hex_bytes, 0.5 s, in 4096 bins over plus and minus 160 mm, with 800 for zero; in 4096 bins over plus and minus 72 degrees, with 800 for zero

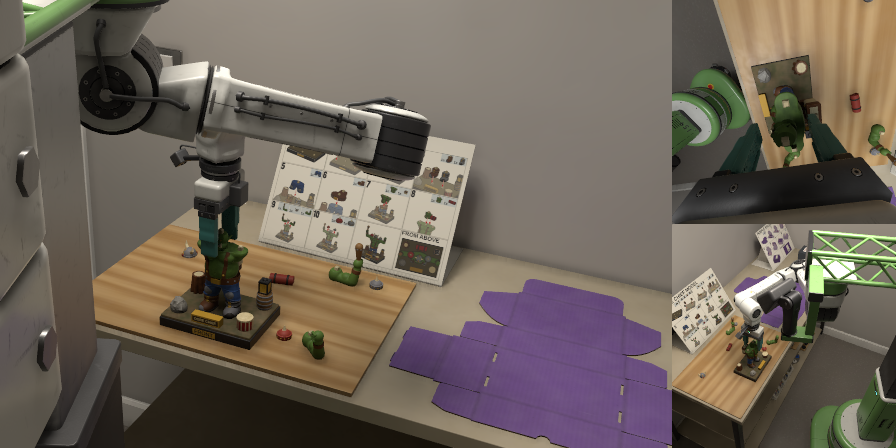R -160 636 1235, 0 100 -1, 34 1 94, 65. Base. Camera 1651, 3 43 90, 100 -7 0

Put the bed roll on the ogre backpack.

7B194052E8017F794C4F8800800800
